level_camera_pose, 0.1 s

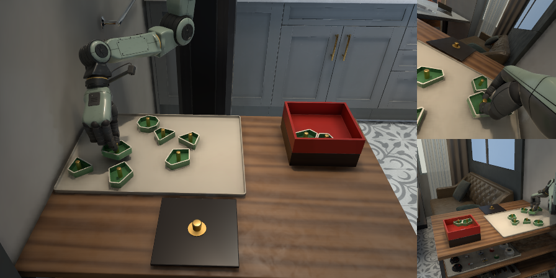R -273 648 801, 17 98 -8, -6 -7 -100, 0, tips 19 41 148, 22 69 150, 8 52 86, -13 49 76. Camera 707, 0 62 79, 100 0 0
R432662450517598492494493400000t500500500i500500500m500500500r500500500

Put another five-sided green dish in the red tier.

R440657450517598491490493401000t501508498i501494498m500500496r500500497
